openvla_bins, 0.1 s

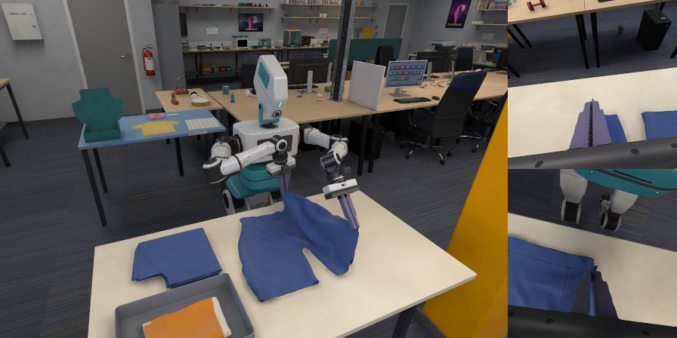R 146 107 1423, 15 85 51, 88 -35 32, 7. L 369 208 1092, 28 93 -23, -91 18 -37, 3. Base. Camera 1635, 1 -89 -46

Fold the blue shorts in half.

128 128 128 128 128 128 8 128 128 128 128 128 128 1 128 128 127
